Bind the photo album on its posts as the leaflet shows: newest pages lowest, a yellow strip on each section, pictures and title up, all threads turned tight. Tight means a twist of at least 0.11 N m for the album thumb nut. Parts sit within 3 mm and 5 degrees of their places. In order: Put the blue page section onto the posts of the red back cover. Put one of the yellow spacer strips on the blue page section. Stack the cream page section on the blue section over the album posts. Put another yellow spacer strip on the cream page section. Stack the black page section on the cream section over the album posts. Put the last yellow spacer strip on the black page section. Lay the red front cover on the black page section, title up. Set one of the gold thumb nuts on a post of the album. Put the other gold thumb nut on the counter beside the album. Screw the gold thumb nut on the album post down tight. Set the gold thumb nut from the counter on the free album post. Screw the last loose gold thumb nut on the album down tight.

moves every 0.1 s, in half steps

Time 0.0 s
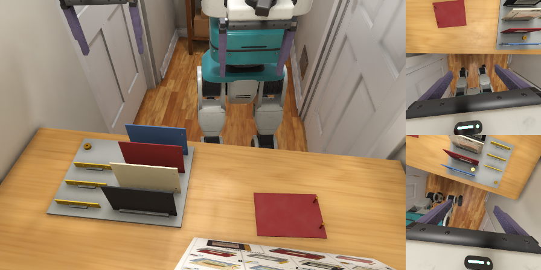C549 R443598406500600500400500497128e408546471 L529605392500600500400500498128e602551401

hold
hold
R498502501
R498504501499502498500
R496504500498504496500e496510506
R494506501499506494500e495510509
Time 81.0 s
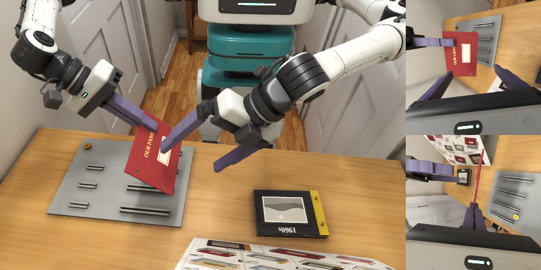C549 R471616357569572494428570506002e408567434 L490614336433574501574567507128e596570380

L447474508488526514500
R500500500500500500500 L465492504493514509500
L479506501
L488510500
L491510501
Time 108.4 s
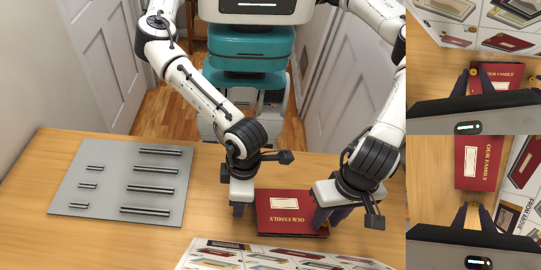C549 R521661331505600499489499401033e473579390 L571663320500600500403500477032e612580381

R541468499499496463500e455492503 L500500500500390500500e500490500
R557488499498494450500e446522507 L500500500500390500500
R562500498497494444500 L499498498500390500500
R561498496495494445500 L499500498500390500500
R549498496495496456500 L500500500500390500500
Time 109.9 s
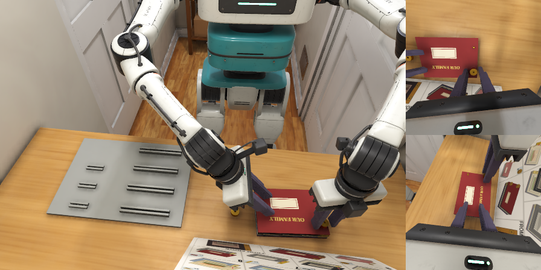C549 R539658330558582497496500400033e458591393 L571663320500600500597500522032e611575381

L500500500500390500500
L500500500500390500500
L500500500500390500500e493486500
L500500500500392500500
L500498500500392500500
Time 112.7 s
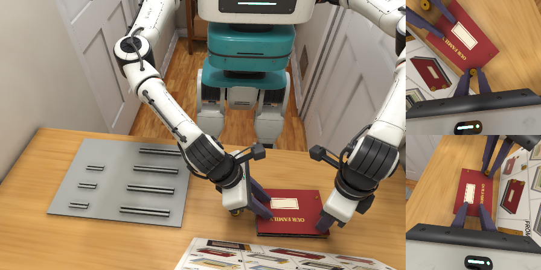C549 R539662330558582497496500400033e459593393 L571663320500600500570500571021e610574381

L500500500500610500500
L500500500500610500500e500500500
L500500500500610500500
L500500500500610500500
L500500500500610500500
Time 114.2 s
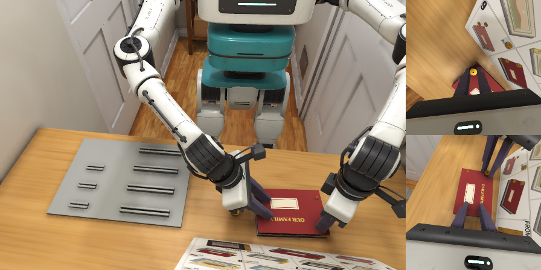C549 R539662330558582497496500400033e459594393 L571663320500600500430500429021e612579381

L500500500500610500500
L500500500500610500500
L500500500500610500500
L500500500500610500500
L500500500500584500500
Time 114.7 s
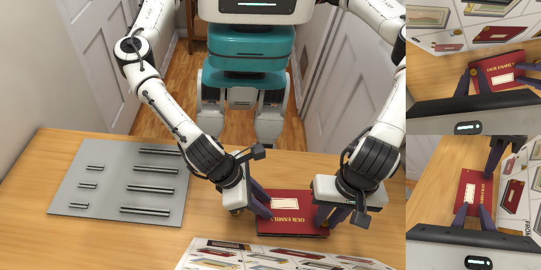C549 R539662330558582497496500400033e459594393 L571663320500600500403500525021e612580381

L500500500500540500500
hold
hold
L500500500500500500511
hold
hold
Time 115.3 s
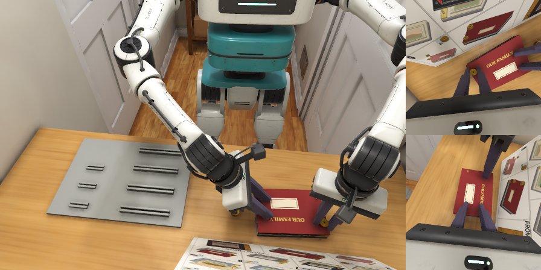C549 R539662330558582497496500400033e459594393 L571663320500600500409500542022e612580381

hold
L499500498500492500500
L499500498500454500500
L500500500500412500500
L500500500500394500500
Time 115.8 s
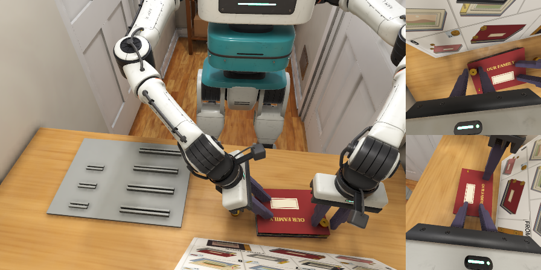C549 R539662330558582497496500400033e459594393 L571663320500600500400500509032e612580381

L500500500500390500500e496488498
L499500498500390500500
L500500500500390500500
L500502500500390500500
L502500499500390500500
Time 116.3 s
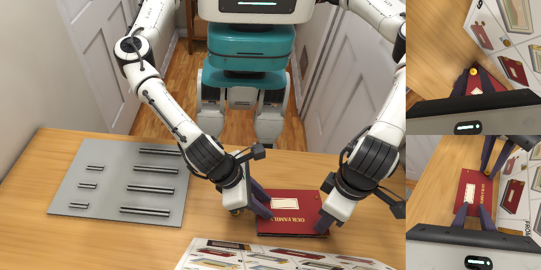C549 R539662330558582497496500400033e459593393 L571663320500600500443500418032e612578381

L500500500500390500500
L500500500500390500500
L499500498500390500500
L499500498500390500500
L500500500498390501500
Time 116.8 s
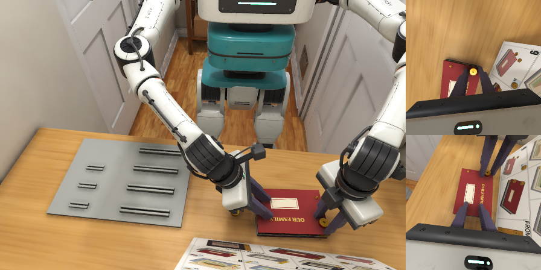C549 R539662330558582497496500400033e459593393 L571663320500600500542500409032e611578381

L500502500498390501500e500488500
L500502500500390500500
L499500498500390500500
L500500500500390500500
L500500500500390500500
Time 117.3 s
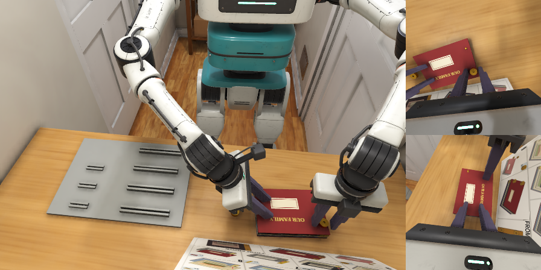C549 R539662330558582497496500400033e459593393 L571663320500600500600500491032e611576381

L500500500500390500500
L499500498500390500500
L500502500500390500500
L500502500500390500500e493488500
L500500500500390500500
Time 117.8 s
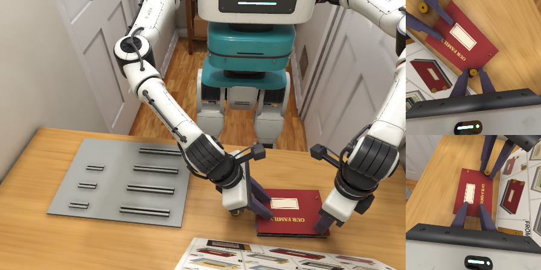C549 R539662330558582497496500400033e459594393 L571663320500600500557500582032e610574381

L500498500500390500500
L500500500500390500500
L500500500500390500500
L499500498500390500500
L500502500500398500500
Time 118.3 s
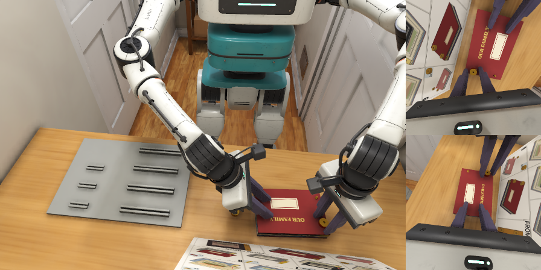C549 R539662330558582497496500400033e459594393 L571663320500600499458501591032e609571381

L500502500501436502500
hold
hold
hold
L500500500500500500483
hold
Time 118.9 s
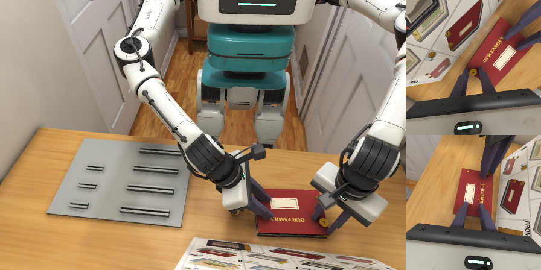C549 R539662330558582497496500400033e459594393 L571663320500600500434500575032e609571381

hold
hold
hold
L500500500500500500491
L500500500500526500500
L500500500500570500500
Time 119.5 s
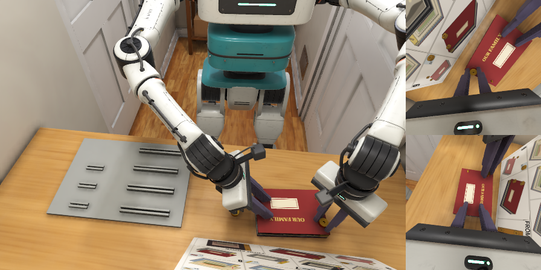C549 R539662330558582497496500400033e459594393 L571663320500600500446500584021e609571381

L500500500500600500500
L500500500500608500500
L500500500500610500500
L499500498500610500500e500504500
L499500498500610500500
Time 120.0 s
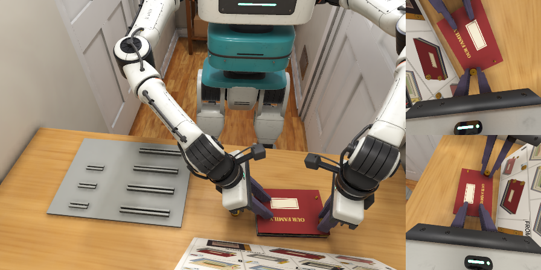C549 R539662330558582497496500400033e459594393 L571663320500600500545500589021e610573381

L499500498500610500500
L500500500500610500500
L500500500500610500500
L500500500500610500500
L500500500500610500500
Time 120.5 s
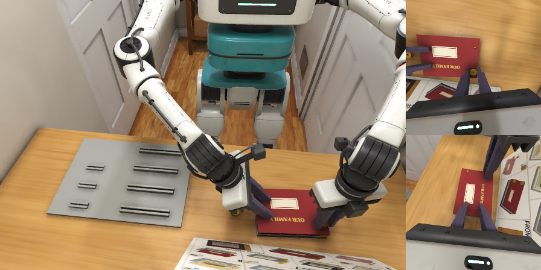C549 R539662330558582497496500400033e459594393 L571663320500600500600500506021e611576381

L500500500500610500500
L499500498500610500500
L499500498500610500500
L499500498500610500500e498496501
L500500500500610500500
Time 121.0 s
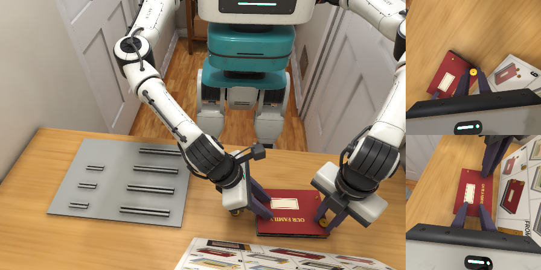C549 R539662330558582497496500400033e459594393 L571663320500600500555500417021e611577381

L500500500500610500500
L500500500500610500500
L500500500500610500500
L500500500500610500500
L498500501500610500500
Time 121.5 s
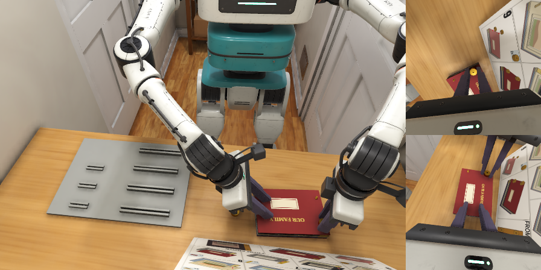C549 R539662330558582497496500400033e459593393 L571663320500600500456500410021e612578381

L498500501500610500500
L498500501500610500500
L500500500500610500500
L500500500502610499500
L500500500502610499500
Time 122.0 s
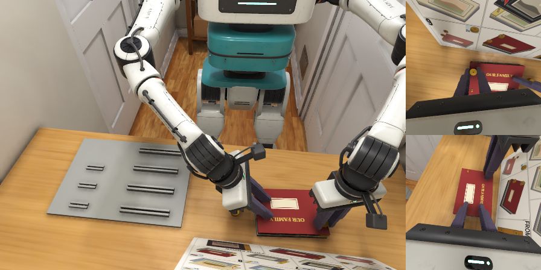C549 R539662330558582497496500400033e459593393 L571663320500600500400500493021e612580381

L500500500500610500500
L500500500500586500500
L500500500500540500500
L500500500500510500500
hold
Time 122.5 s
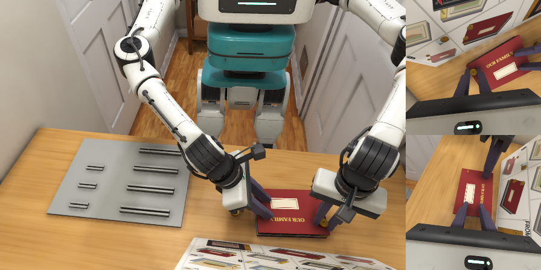C549 R539662330558582497496500400033e459593393 L571663320500600500409500542021e613581381

hold
L500500500500500500511
hold
hold
hold
L500500500500474500500
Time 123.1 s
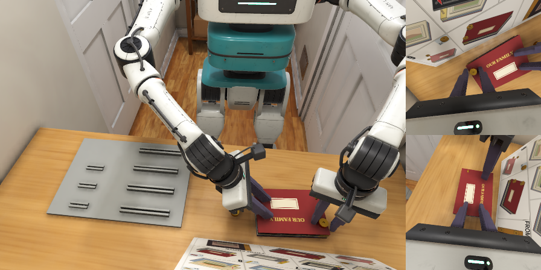C549 R539662330558582497496500400033e459593393 L571663320500600500408500540032e613581381

L500500500500430500500
L500502500500400500500e496492498
L500502500500392500500
L500500500500390500500
L500500500500390500500
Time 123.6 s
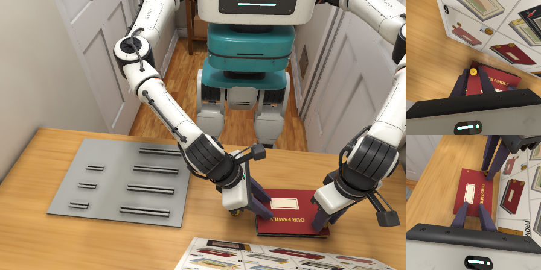C549 R539662330558582497496500400033e459594393 L571663320500600500414500448032e612579381

L499500498500390500500
L501500497501390502500
L502500499501390502500
L500502500500390500500e500490500
L500500500499390498500
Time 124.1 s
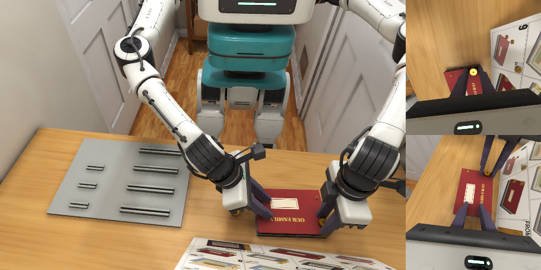C549 R539662330558582497496500400033e459593393 L571663320500600500502500400032e612578381

L500500500500390500500
L500502500500390500500
L500500500500390500500
L499500498498390501500
L500500500500390500500
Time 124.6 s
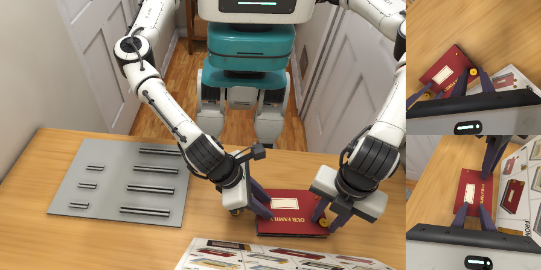C549 R539662330558582497496500400033e459593393 L571663320500600500588500452032e611577381

L500500500500390500500e495490499
L499500498500390500500
L499500498500392500500
L500500500500392500500
L500502500500390500500
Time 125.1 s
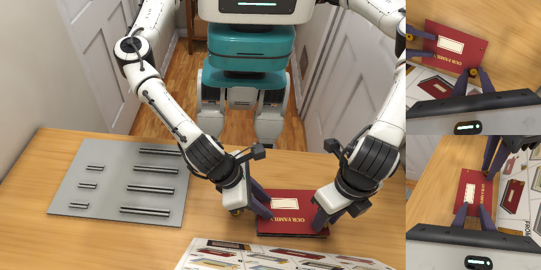C549 R539662330558582497496500400033e459594393 L571663320500600500586500551032e611575381

L502502499500390500500
L500500500500390500500
L500500500500390500500e492488498
Re502492496 L500500500500390500500
L500500500500390500500
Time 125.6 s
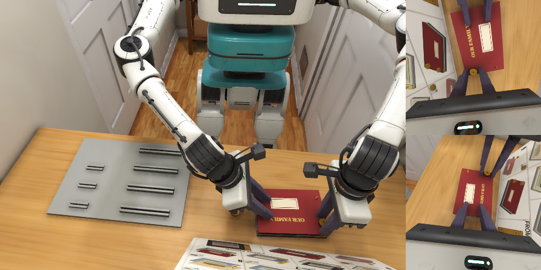C549 R539662330558582497496500400033e459593393 L571663320500600499499501600032e610573381

L500500500500390500500
L500500500502390499500
L499500498500416500500
L500502500500460500500
hold
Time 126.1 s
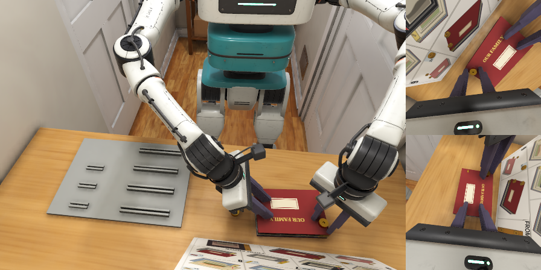C549 R539662330558582497496500400033e459592393 L571663320500600500434500575032e608571381

hold
hold
L499500498500500500483
hold
L500500500
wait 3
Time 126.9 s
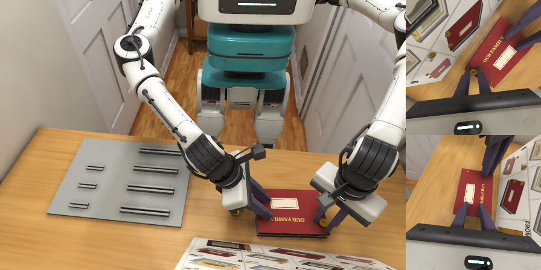C549 R539662330558582497496500400033e459592393 L571663320500600500434500576021e608571381

L500500500500524500492
L500500500500570500500
L500500500500600500500
L500500500500608500500
L500500500502610499500
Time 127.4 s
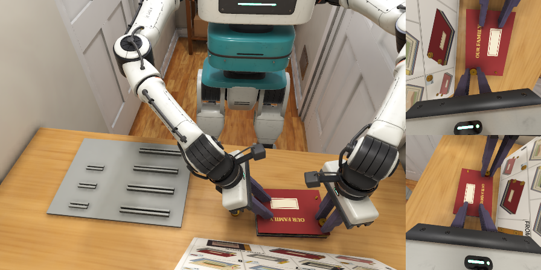C549 R539662330558582497496500400033e459592393 L571663320500600500494500600021e610573381

L500500500502610499500
L502500499500610500500
L502500499500610500500
L502500499500610500500
L502500499500610500500
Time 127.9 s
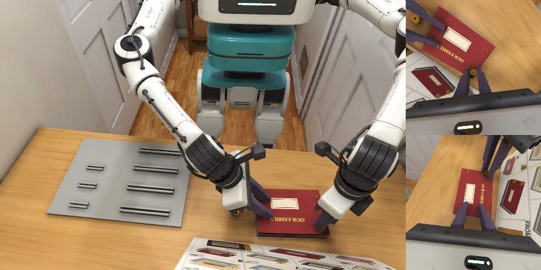C549 R539662330558582497496500400033e459592393 L571663320500600500584500555021e611575381

L499500498500610500500e500502500
L499500498500610500500
L499502498500610500500
L500500500500610500500
L500500500500610500500
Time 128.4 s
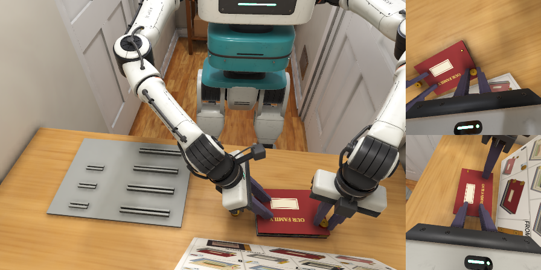C549 R539662330558582497496500400033e459592393 L571663320500600500589500455021e611577381

L500500500500610500500
L500500500500610500500
L500500500502610499500
L500500500502610499500
L500500500500610500500e502500499
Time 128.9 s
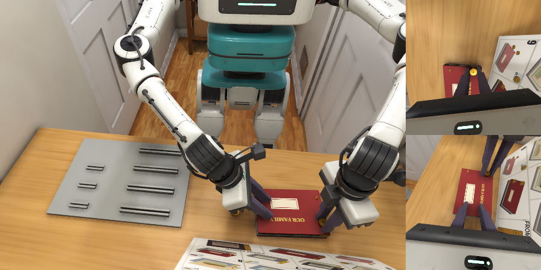C549 R539662330558582497496500400033e459592393 L571663320500600500506500400021e612579381

L500500500500610500500
L498502501500610500500
L498500501500610500500
L498500501502610499500
L498502501502610499500
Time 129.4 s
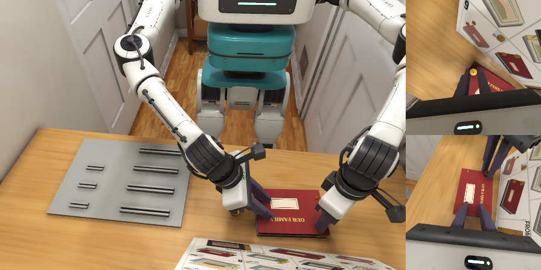C549 R539662330558582497496500400033e459592393 L571663320500600499417500445021e612579381

L500502500502610499500
L500502500500610500500
L500502500500610500500
L500502500502586499500
L500502500502540499500
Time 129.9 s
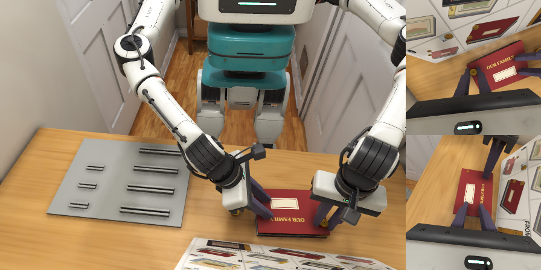C549 R539662330558582497496500400033e459592393 L571663320500600500407500538021e612581381

L500500500500510500500
hold
hold
L500500500500500500511
hold
hold
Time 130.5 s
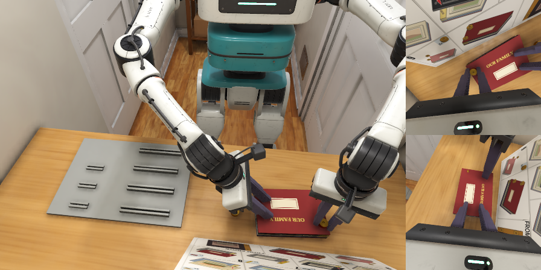C549 R539662330558582497496500400033e459592393 L571663320500600500409500542022e613581381

hold
hold
hold
L500502500500474500500
L500502500500430500500e496492498
L500500500500400500500
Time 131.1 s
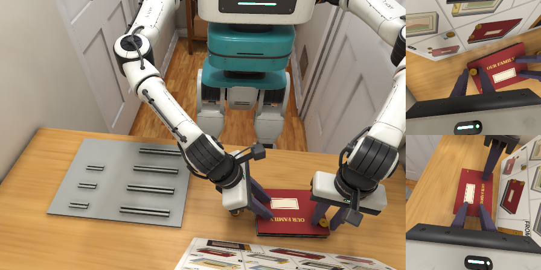C549 R539662330558582497496500400033e459592393 L571663320500600500402500518032e612580381

L501498497500392500500
L502500499500390500500
L500502500500390500500
L500502500500390500500
L500500500500390500500
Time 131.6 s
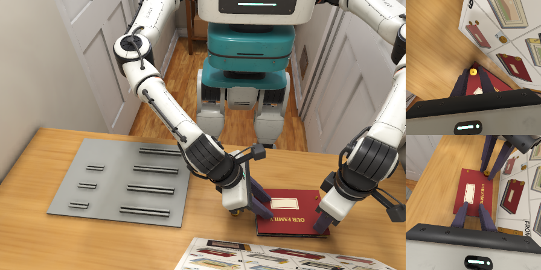C549 R539662330558582497496500400033e459592393 L571663320501600500434500425032e612579381

L500500500500390500500
Re502502499 L500500500498390501500e500490500
L499500498498390501500
L499500498500390500500
L500502500500390500500
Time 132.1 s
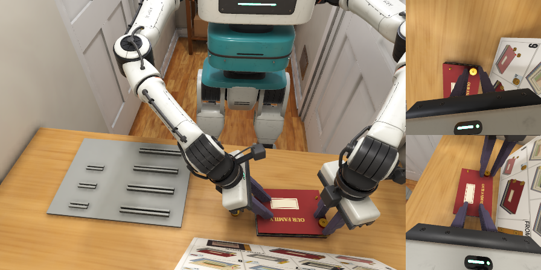C549 R539662330558582497496500400033e459592393 L571663320500600500532500405032e611578381

L500500500500390500500
L500500500500390500500
L500500500500390500500
L500502500498390501500e499490498
L500502500498390501500
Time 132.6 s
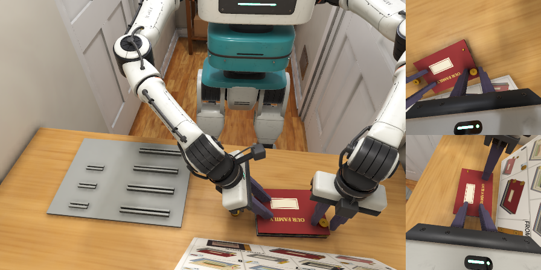C549 R539662330558582497496500400033e459592393 L571663320500600500598500481032e611576381

L499500498500390500500
L500500500500390500500
L500500500500390500500
L502500499500390500500
L499500498500390500500
